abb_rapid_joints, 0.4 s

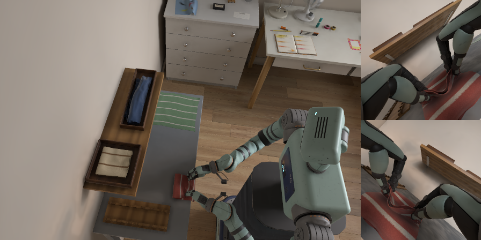R joints 10 19 -37 112 -22 -41 69, 473 -50 831, 59 30 -75, 76 12 64, 0, tips 13 33 106, 18 43 106, 1 41 107. L joints 13 20 -41 110 -21 -42 71, 476 27 832, 58 -32 -75, -75 15 -64, 0, tips 11 -31 106, 15 -43 106, 2 -39 106. Torso joints 246. Base. Camera 515 457 2111, 3 -55 -83, -99 -11 4
T_ROB_R: MoveAbsJ [9.8,19.3,-37.3,111.7,-21.8,-40.6,69.1], vmax, fine, tool0;
T_ROB_R: g_MoveTo 0.0;
T_ROB_R: Set_thumb [12.9,32.7,106.2];
T_ROB_R: Set_index [18.1,43.2,105.8];
T_ROB_R: Set_middle [1.2,41.4,107.2];
T_ROB_L: MoveAbsJ [13.4,19.5,-40.6,109.9,-21.5,-41.6,71.4], vmax, fine, tool0;
T_ROB_L: g_MoveTo 0.0;
T_ROB_L: Set_thumb [11.0,-31.2,105.5];
T_ROB_L: Set_index [15.4,-43.0,105.6];
T_ROB_L: Set_middle [1.8,-39.5,105.9];
Set_torso [245.7];
Set_base [0.0,0.0,0.0];

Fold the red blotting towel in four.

T_ROB_R: MoveAbsJ [9.4,19.1,-37.4,111.8,-22.3,-40.4,69.1], vmax, fine, tool0;
T_ROB_R: Set_thumb [14.4,56.8,97.5];
T_ROB_R: Set_index [16.0,28.8,99.7];
T_ROB_R: Set_middle [3.9,32.0,102.2];
T_ROB_L: MoveAbsJ [12.9,19.4,-40.7,109.9,-22.1,-41.4,71.5], vmax, fine, tool0;
T_ROB_L: Set_thumb [14.7,-52.9,96.9];
T_ROB_L: Set_index [16.4,-28.9,100.0];
T_ROB_L: Set_middle [3.8,-33.0,102.3];
Set_base [0.1,-0.2,0.0];
